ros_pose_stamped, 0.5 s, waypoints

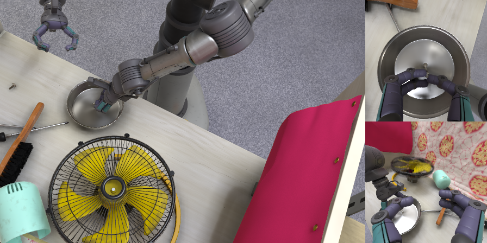R 349 -199 184, 84 52 -19, 55 -81 22, 33, tips 0 -23 84, 8 22 85, -8 22 85. L 360 -101 44, 8 -47 -88, -99 -17 0, 0, tips 0 7 84, 8 -5 85, -8 -1 84. Camera 778 126 913, -46 -2 -89, -33 93 15
right_pose: {position: {x: 0.3488, y: -0.1991, z: 0.1837}, orientation: {x: -0.713, y: -0.294, z: -0.628, w: 0.102}}
right_gripper: {position: 0.0333}
right_thumb: {thumb_x: 0.0000, thumb_y: -0.0227, thumb_z: 0.0842}
right_index: {index_x: 0.0076, index_y: 0.0220, index_z: 0.0852}
right_middle: {middle_x: -0.0076, middle_y: 0.0219, middle_z: 0.0848}
left_pose: {position: {x: 0.3604, y: -0.1013, z: 0.0436}, orientation: {x: 0.742, y: -0.625, z: 0.187, w: 0.156}}
left_gripper: {position: 0.0000}
left_thumb: {thumb_x: 0.0000, thumb_y: 0.0067, thumb_z: 0.0843}
left_index: {index_x: 0.0076, index_y: -0.0053, index_z: 0.0854}
left_middle: {middle_x: -0.0076, middle_y: -0.0014, middle_z: 0.0835}

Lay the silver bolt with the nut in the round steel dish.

right_pose: {position: {x: 0.3488, y: -0.1991, z: 0.1838}, orientation: {x: -0.714, y: -0.294, z: -0.628, w: 0.102}}
right_thumb: {thumb_x: 0.0000, thumb_y: -0.0232, thumb_z: 0.0844}
right_index: {index_x: 0.0076, index_y: 0.0218, index_z: 0.0851}
right_middle: {middle_x: -0.0076, middle_y: 0.0219, middle_z: 0.0847}
left_pose: {position: {x: 0.3611, y: -0.1036, z: 0.0362}, orientation: {x: 0.742, y: -0.624, z: 0.187, w: 0.156}}
left_thumb: {thumb_x: 0.0000, thumb_y: 0.0043, thumb_z: 0.0828}
left_index: {index_x: 0.0076, index_y: -0.0014, index_z: 0.0835}
left_middle: {middle_x: -0.0076, middle_y: -0.0015, middle_z: 0.0835}
